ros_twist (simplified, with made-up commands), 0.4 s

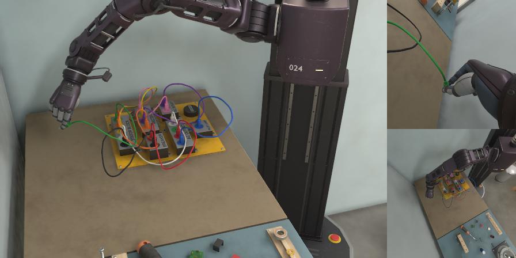R 375 -616 136, 2 -33 -94, 99 11 -2, 1, tips 16 29 106, 13 48 107, 5 37 53, -9 36 47, -19 35 43. Base. Camera 1349 -5 829, -81 -21 -55, -24 97 -1

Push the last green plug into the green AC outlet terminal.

twist: {linear: {x: 0.062, y: -0.057, z: -0.095}, angular: {x: -0.61, y: -0.08, z: 0.27}}
gripper: {position: 0.000}
thumb: {thumb_x: 0.000, thumb_y: 0.000, thumb_z: 0.000}
index: {index_x: 0.000, index_y: 0.000, index_z: 0.000}
middle: {middle_x: 0.000, middle_y: 0.000, middle_z: 0.000}
ring: {ring_x: 0.000, ring_y: 0.000, ring_z: 0.000}
little: {little_x: 0.000, little_y: 0.000, little_z: 0.000}
cmd_vel: {linear: {x: 0.000, y: 0.000}, angular: {z: 0.000}}
